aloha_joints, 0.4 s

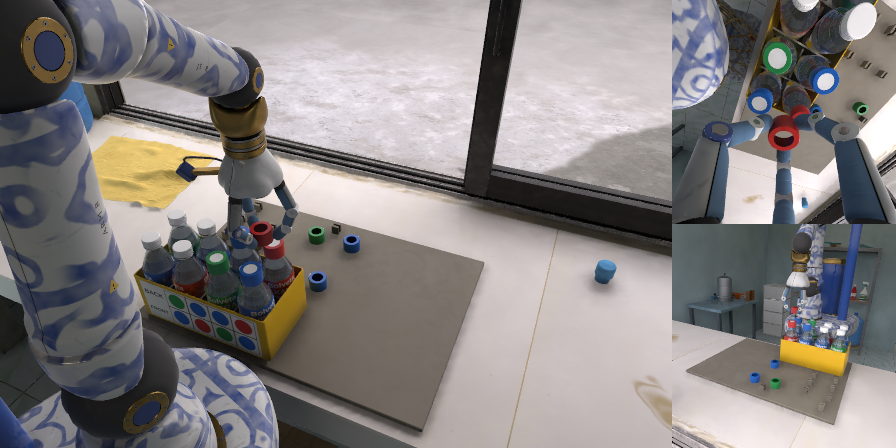R joints 4 -2 27 125 0 57 12, 353 129 230, 1 -1 -100, 98 20 1, 31, tips 0 -23 146, 19 12 146, -22 12 146. Torso joints 589. Base. Camera -18 -388 748, 56 54 -63, 67 -74 -3
[0.064, -0.030, 0.479, 2.173, 0.004, 0.987, 0.206, 0.22, 0.000, -0.023, 0.146, 0.019, 0.012, 0.146, -0.022, 0.012, 0.146, 0.589, 0.000, 0.000, 0.000]

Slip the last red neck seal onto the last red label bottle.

[-0.070, -0.060, 0.618, 2.126, 0.035, 1.064, 0.415, 0.11, 0.000, -0.015, 0.143, 0.010, 0.006, 0.142, -0.013, 0.007, 0.142, 0.589, 0.000, 0.000, 0.000]
